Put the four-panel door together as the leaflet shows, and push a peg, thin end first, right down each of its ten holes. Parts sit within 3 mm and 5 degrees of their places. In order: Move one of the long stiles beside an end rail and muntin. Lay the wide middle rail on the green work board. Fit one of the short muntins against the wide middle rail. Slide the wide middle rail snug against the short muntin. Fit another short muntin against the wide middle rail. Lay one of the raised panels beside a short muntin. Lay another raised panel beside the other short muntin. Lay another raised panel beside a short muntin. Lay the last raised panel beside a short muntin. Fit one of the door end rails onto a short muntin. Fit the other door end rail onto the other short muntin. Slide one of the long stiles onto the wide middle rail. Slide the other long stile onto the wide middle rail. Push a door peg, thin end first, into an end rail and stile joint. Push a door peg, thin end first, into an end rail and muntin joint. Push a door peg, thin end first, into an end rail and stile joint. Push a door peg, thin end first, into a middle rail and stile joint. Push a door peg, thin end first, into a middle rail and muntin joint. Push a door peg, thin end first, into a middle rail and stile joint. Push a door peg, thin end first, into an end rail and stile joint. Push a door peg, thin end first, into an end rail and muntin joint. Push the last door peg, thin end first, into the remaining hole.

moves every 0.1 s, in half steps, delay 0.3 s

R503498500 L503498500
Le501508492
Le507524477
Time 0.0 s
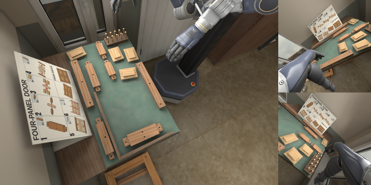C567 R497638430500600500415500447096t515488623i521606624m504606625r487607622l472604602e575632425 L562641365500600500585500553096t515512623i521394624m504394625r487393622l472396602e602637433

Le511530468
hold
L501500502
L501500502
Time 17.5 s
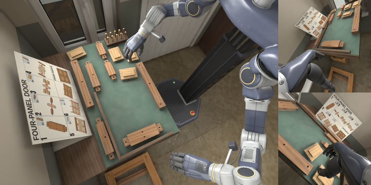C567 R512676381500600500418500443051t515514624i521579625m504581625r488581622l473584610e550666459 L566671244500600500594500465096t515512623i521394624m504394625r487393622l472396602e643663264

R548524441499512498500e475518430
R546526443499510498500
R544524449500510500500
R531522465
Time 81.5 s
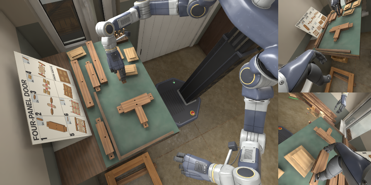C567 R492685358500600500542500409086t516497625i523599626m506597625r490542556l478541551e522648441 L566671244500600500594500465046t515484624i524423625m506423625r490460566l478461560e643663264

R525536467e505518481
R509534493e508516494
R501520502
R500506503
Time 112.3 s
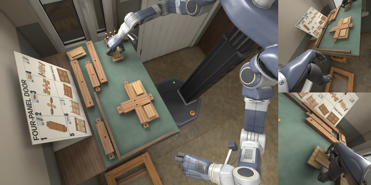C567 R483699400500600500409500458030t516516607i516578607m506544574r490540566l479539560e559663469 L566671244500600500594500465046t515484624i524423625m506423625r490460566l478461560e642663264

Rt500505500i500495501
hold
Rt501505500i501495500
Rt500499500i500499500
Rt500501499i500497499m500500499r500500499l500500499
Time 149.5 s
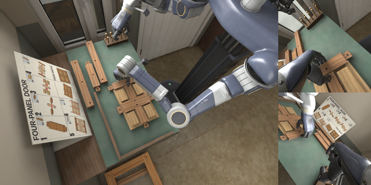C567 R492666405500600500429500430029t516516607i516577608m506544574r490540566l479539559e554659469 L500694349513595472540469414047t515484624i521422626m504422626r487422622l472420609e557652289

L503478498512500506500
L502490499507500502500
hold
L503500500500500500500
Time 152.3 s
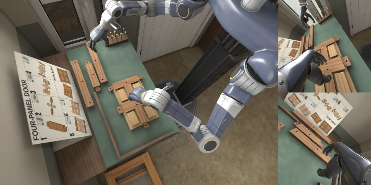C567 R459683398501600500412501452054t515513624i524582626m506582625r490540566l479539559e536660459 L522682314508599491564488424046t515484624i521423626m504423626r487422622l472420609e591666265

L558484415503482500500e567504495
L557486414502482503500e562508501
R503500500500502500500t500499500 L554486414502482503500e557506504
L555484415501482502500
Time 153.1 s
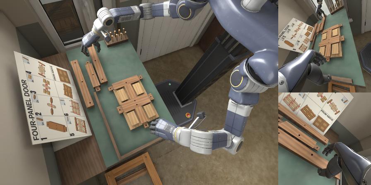C567 R449690395500600500408500461051t515514624i524580626m506580626r490540566l478539560e531660454 L546676275504600497583495444046t515484624i521423626m504423626r487422622l472420609e622671264

L554486416500482503500e552472492
L548488429501486502500e539478494
L536490449501490502500e522488498
L520494471500492500500
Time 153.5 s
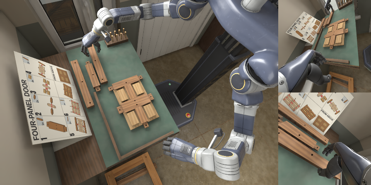C567 R449690395500600500408500461051t515514624i524580626m506580626r490540566l478539560e531660454 L558673256501600499590498457046t515484624i521423626m504423626r487422622l472420609e636667263

L508496488
hold
hold
R501498502
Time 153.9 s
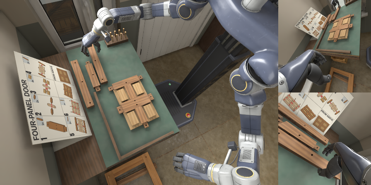C567 R449690395500600500408500461051t515514624i524580626m506580626r490540566l478539560e531660454 L565671244500600500593500464046t515484624i521423626m504423626r487422622l472420609e642664263

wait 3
L501500502
L501500504
R500500503
hold
R501498502
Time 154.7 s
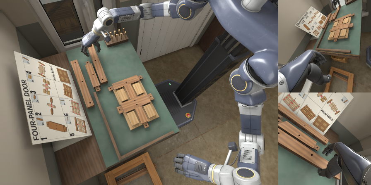C567 R448690395500600500408500461051t515514624i524580626m506580626r490540566l478539560e531660454 L566671243501600500594499465046t515484624i521423626m504423626r487422622l472420609e642664263

hold
R503500500
R503514500
R501528502
R501532502
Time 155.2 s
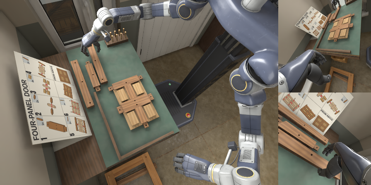C567 R448690395500600500408500461051t515514624i524580626m506580626r490540566l478539560e531660454 L566671244501600500594499465046t515484624i521423626m504423626r487422622l472420609e642664263

R501528502
R501516502
hold
hold
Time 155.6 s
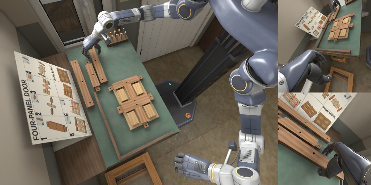C567 R448696395500600500408500461051t515514624i524580626m506580626r490540566l478539560e532662453 L566671244501600500594499465046t515484624i521423626m504423626r487422622l472420609e642664263

Rt500504500i500496500m500495500
Rt500505500i500495500
Rt500505500i500495500m500495500
Rt500504500i500494500m500495500
Rt500504500i500494500m500495500
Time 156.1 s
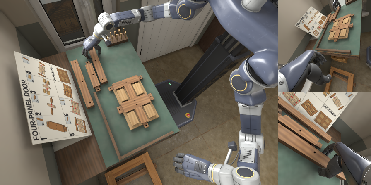C567 R448697395500600500408500461047t515515624i524578626m506578626r490540566l478539560e533663452 L566671244501600500594499465046t515484624i521423626m504423626r487422622l472420609e642664263

Rt500504500i500494500m500495500
Rt500500499i500499500m500499500
Rt500507499i499496499m500496499r500500499l501500499
Rt501515497i499492498m500493497r500500497l501500497
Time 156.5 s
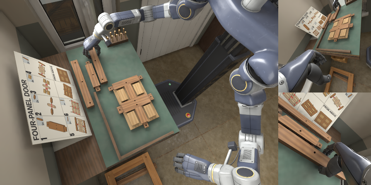C567 R448697395500600500408500461036t515520625i524571626m506572626r490540566l478539560e533663452 L566671244501600500594499465046t515484624i521423626m504423626r487422622l472420609e642664263

Rt502521495i499489497m500490496
R504498502r500500497l501500497
R512498506t502520495i499489497m500490497r500500497l501500497
R519498508r500500497
R523498510t501520495r500500497l500500498
R520498509t500520495r500500497l500500498
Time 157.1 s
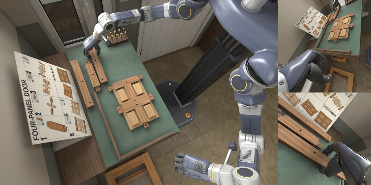C567 R448697395500600500408500461033t515522624i524570625m506570625r490540563l479539557e533663452 L566671244501600500594499465046t515484624i521423626m504423626r487422622l472420609e642664263

R512498506e505498509
hold
Rr500501498l500501499
hold
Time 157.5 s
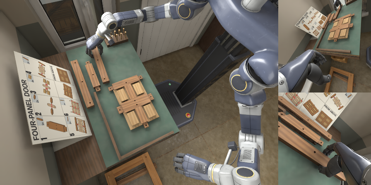C567 R452697397500600500408500461033t516522624i524570625m507570625r490540560l479539554e537665454 L566671244501600500594499465046t515484624i521423626m504423626r487422622l472420609e642664263

Rt500515497i499492499m499493498
Rt500505499i500497499m500498499r500500501
Rt500499500i500501500m500501500r500499501l500499501
Rt500498500i500502500m500502500
Rt500497500i500503500m500503500
Rt500496500i500504500m500504500
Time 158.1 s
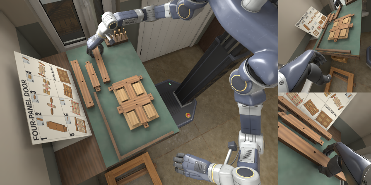C567 R453697397500600500408500461035t516521624i524571625m507570625r491540558l479540552e537665455 L566671244501600500594499465046t515484624i521423626m504423626r487422622l472420609e641664263

Rt500493500i500508500m500508500r500500502l500500503
Rt499496500r500500505
Rr499501505l501499503
Rr500500503l501500502
R501496502r500500502
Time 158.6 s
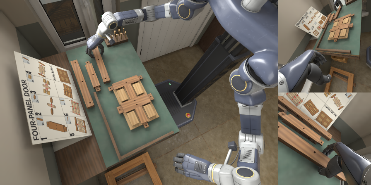C567 R453697397500600500408500461045t516516624i524576625m507576625r491539559l478539554e537665455 L566671244501600500594499465046t515484624i521423626m504423626r487422622l472420609e641664263

R501482502r500500502l500500502
R501466502
R503462500
R503468500r500500501l500501501
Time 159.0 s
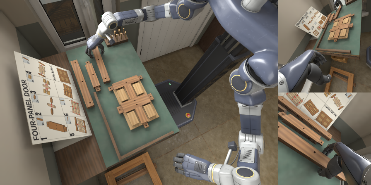C567 R453697397500600500408500461052t515513624i524580625m507580625r490540564l479539557e537665455 L566671244501600500594499465046t515484624i521423626m504423626r487422622l472420609e641664263

R500482500
R501494502
R501498502
hold
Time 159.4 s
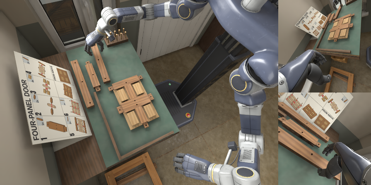C567 R453690397500600500408500461052t515513624i524580625m507580625r490540565l479539559e535662456 L566671244501600500594499465046t515484624i521423626m504423626r487422622l472420609e641664263

hold
Rt500497501i499504501m500502501r500500501
Rt500489501i499511501m499508501r499499514l501498506
Rt500481500i498520500m498517501r498511539l501500526
Rt500479498i498519498m498521499r496541553l497524546
Rt500485498i498511498m498518499r498567538l491558538
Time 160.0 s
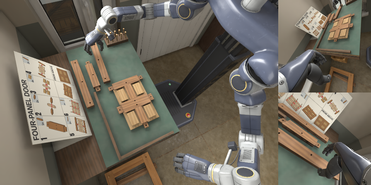C567 R453689397500600500408500461053t515513624i524581626m507581625r490540566l479539559e534662456 L566671244501600500594499465046t515484624i521423626m504423626r487422622l472420609e641664263

Ri499506498m499510499r499550515l492562515
Rr501528499l497537498
Rr500510498l501513495
Rl500506497
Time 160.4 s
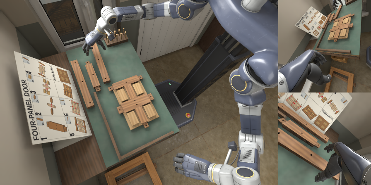C567 R453689397500600500408500461096t515490624i522603625m504603626r487577622l475563607e534662456 L566671244501600500594499465046t515484624i521423626m504423626r487422622l472420609e641664263

hold
hold
Rl500501499
hold
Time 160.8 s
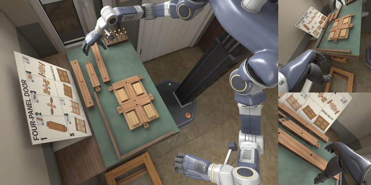C567 R453689397500600500408500461096t515488623i521606624m504606625r487606621l472601604e534662456 L566671244501600500594499465046t515484624i521423626m504423626r487422622l472420609e641664263

hold
R499494486t500504501i500497501m500498500r500498500l500498501
R497490467t500514501i500485501m500490500r500489500l500492504
R496488450t500516501i500484501m500488500r500487500l500489505
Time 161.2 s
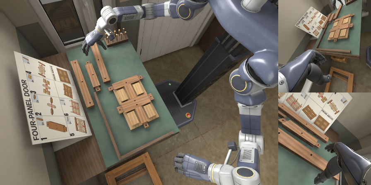C567 R453689397500600500408500461096t515488623i521606624m504606625r487607621l472602603e534662456 L566671244501600500594499465046t515484624i521423626m504423626r487422622l472420609e641664263

R493488439t500513500i500487500m500488500r500488500l500489503
R494490444t500512500i500487500m500488500r500487500l500488502e464484475
R497494454500498500500t500512500i500488500m500488500r500487500l500495500
R498498458t500507500i500494500m500488500r500488500l500496500
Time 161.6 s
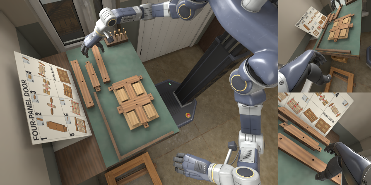C567 R452688390500600500408500461079t515500625i521592625m504598625r487597621l473593608e530661453 L566671244501600500594499465046t515484624i521423626m504423626r487422622l472420609e641664263

R496500457t500504500i500497500m500495500r500495500l500497500
R495502453t500502500m500495500r500497500
R495504453t500504500i500497500m500500499l500499500
R496504460t500501500i500499500m500498500
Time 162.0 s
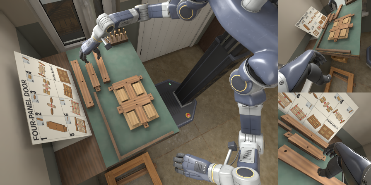C567 R450686379500600500408500460052t515514624i521579625m504583625r487581621l473583609e523658447 L566671244501600500594499465046t515484624i521423626m504423626r487422622l472420609e642664263

R497506467t500505500i500497500m500498500
R498510476500498503500t500499500i500501500m500498500
R499514486m500499500
R499510493
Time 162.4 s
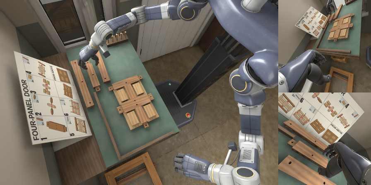C567 R449688369501600500408501460046t515517624i521577625m504580625r487579621l473580609e518657440 L566671244501600500594499465046t515484624i521423626m504423626r487422622l472420609e642664263

hold
hold
hold
hold
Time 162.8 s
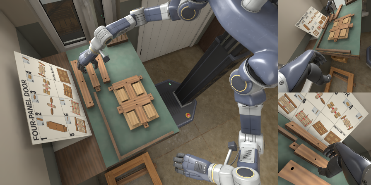C567 R448690365499600500409500459046t515516624i521578625m504578625r487579621l473580609e518658438 L566671244501600500594499465046t515484624i521423626m504423626r487422622l472420609e642664263

R503512500e500498500
R504524499
R503526500
R501522502
R501512502
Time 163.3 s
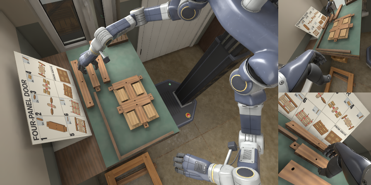C567 R449692364499600500409500459047t515516624i521578625m504578625r487579621l473580609e518658438 L566671244501600500594499465046t515484624i521423626m504423626r487422622l472420609e642664263

hold
hold
hold
Rt500505500i500495500m500495500r500495500l500496500
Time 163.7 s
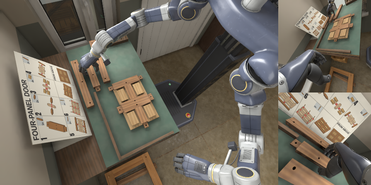C567 R449696364499600500409500459047t515516624i521578625m504578625r487579621l473580609e519660437 L566671244501600500594499465046t515484624i521423626m504423626r487422622l472420609e642664263

hold
Rt500505500i500495500m500495500r500495500l500496500
Rt500504500i500495500m500495500r500495500l500496500
Rt500501500i499500500m500499500r500495500l500494500
Rt501513497i500495499m500498499
Rt502526493i500488497m500495498
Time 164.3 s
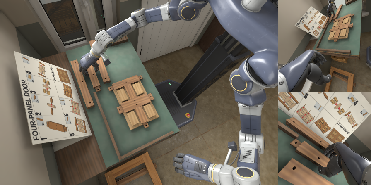C567 R449696364499600500409500459038t515520624i521574625m504573625r487574621l473576609e519660437 L566671244501600500594499465046t515484624i521423626m504423626r487422622l472420609e642664263

Rt503534488i500483495m500492497r501496499
R503488500t502532489m500491497r501495499
R503468500t502532489i499481495m500490497l500498500
R513454487500492500500
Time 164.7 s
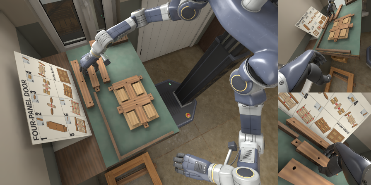C567 R449696364499600500409500459035t516522624i521572625m504572625r487571622l472571609e519660437 L566671244501600500594499465046t515484624i521423626m504423626r487422622l472420609e642664263

R533454464499482498500
R552464443499472498500e484484490
R563476432500464500500e483488485
R568484425500460500500e485492478
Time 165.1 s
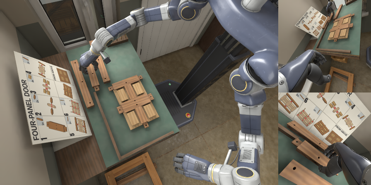C567 R450690363500600500410500457034t516523624i521572625m504572625r488571622l472569609e518658437 L566671244501600500594499465046t515484624i521423626m504423626r487422622l472420609e642664263

R571486423500458500500e485494471
R571486423500458500500e484492467
R571490425500460500500e484492464
R571494425499460498500e486494457
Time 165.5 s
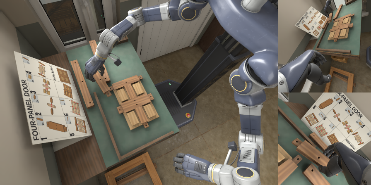C567 R463685348500600500424500435034t516523624i521572625m504572625r488571622l472569609e514655434 L566671244501600500594499465046t515484624i521423626m504423626r487422622l472420609e642664263

R571498423499460498500t500532489r500495499e485494453
R570498424498460501500e487492449
R570498424498460501500e489490445
R570498424499460498500e490488439
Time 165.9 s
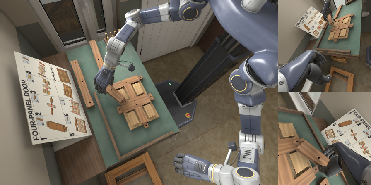C567 R479683331500600501448500415034t516523624i521572625m504572625r488571622l472569609e511654426 L566671244501600500594499465046t515484624i521423626m504423626r487422622l472420609e642664263

R571500425499460498500e492488435
R571500425500460500500
R570502424500460500500
R570506424497460500500
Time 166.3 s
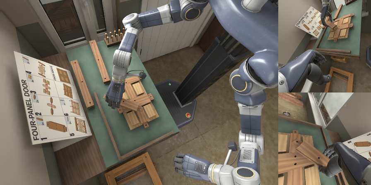C567 R494683313500600501477501403034t516523624i521572625m504572625r487571622l472569609e508651413 L566671243501600500594499465046t515484624i521423626m504423626r487422622l472420609e642664263

R571508425497460500500
R569508427499460498500e516482418
R568508428500460500500
R557512440498466501500
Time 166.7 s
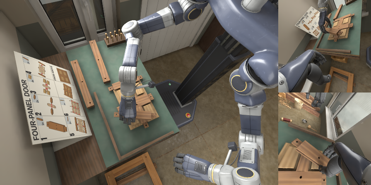C567 R508684297500600501505501400034t516523624i521572625m504572625r487571622l472569609e508649396 L566671243501600500594499465046t515484624i521423626m504423626r487422622l472420609e642664263

R538518462497478500500
R519516482497490500500
R508506497
R501500502500500500500
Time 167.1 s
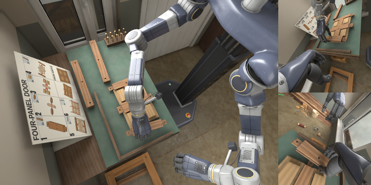C567 R523686280500600501535501406034t516523624i521572625m504572625r487571622l472569609e513645378 L566671243501600500594499465046t515484624i521423626m504423626r487422622l472420609e642664263

Rt499532489
hold
hold
hold
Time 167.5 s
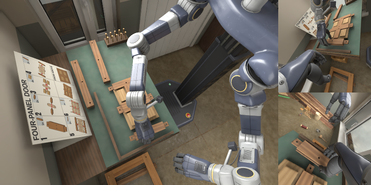C567 R526689276500600500542500409034t516523624i521572625m504572625r487571622l472569609e515646375 L566671244501600500594499465046t515484624i521423626m504423626r487422622l472420609e642664263

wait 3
R502498503
hold
R501498504
hold
hold
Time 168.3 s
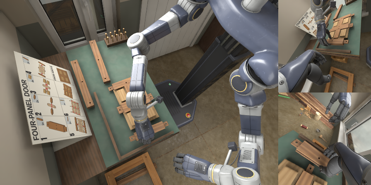C567 R527689276500600500542500409034t515523624i521572625m503572625r487571622l472569609e515646375 L566671243501600500594499465046t515484624i521423626m504423626r487422622l472420609e642664263

R502504503500496500500
R502510503500492500500
R502516503
R502520503499498498500
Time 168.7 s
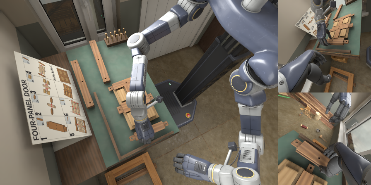C567 R526689276500600500542500409034t515523624i521572625m503572625r487571622l472569609e515646376 L566671243501600500594499465046t515484624i521423626m504423626r487422622l472420609e642664263

R501522504
R501518504
R501508502
R501500502
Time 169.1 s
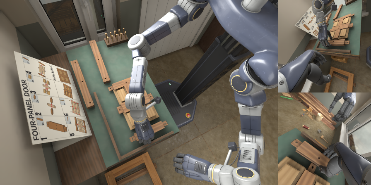C567 R527694276500600500545500411034t515523624i521572625m503572625r487571622l472569609e516648375 L566671243501600500594499465046t515484624i521423626m504423626r487422622l472420609e642664263

Rt501532489m501490498r500494498
R500498503
hold
hold
Rt500525493i500486497m501493498r501496499
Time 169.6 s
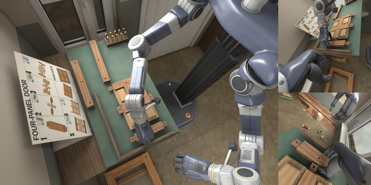C567 R527696276500600500545500411034t515523624i521572625m504572625r487571622l472569609e517649375 L566671243501600500594499465046t515484624i521423626m504423626r487422622l472420609e642664263

Rt500509498i500495499m500497499r500499500
Rt500499500i500501500m500501500r500501500l500501500
Rt500498500i500502500m500502500r500502500l500503500
Rt500498500i500503500m500503500r500503500l500504500
Rt500497500i500504500m500504500r500504500l500505500
Rt500495500i500505500r500504500l500509500
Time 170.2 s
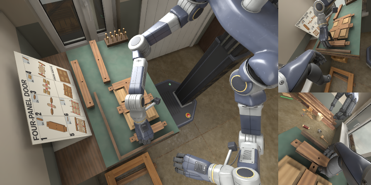C567 R527696276500600500545500411036t515521624i521573625m504573625r487572622l472569609e517649375 L566671243501600500594499465046t515484624i521423626m504423626r487422622l472420609e642664263

Rt500496500i500502500
R502498503502500503500t500498500
R504496499515502509500i500499500
R506492495530504515500t500501500
